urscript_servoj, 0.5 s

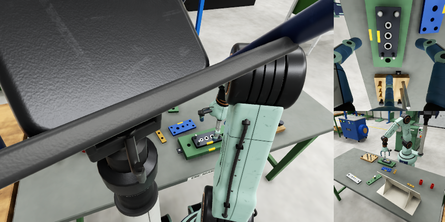R joints 32 0 124 9 47 -9, 294 -180 121, 1 1 -100, 88 -48 0, 108, tips 0 -64 147, 53 31 147, -53 30 147. Torso joints 175. Base. Camera -119 211 759, 64 -25 -73, -33 -94 3
servoj([0.5547, 0.0044, 2.1619, 0.1568, 0.8173, -0.1539])
rq_move(60)
set_thumb([0.000, -0.064, 0.147])
set_index([0.053, 0.031, 0.147])
set_middle([-0.053, 0.030, 0.147])
set_torso([0.175])
set_base([0.000, 0.000, 0.0000])

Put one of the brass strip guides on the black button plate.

servoj([0.4638, -0.0084, 2.1598, 0.1335, 0.8230, 0.0738])
rq_move(127)
set_thumb([0.000, -0.050, 0.147])
set_index([0.034, 0.019, 0.141])
set_middle([-0.033, 0.019, 0.140])
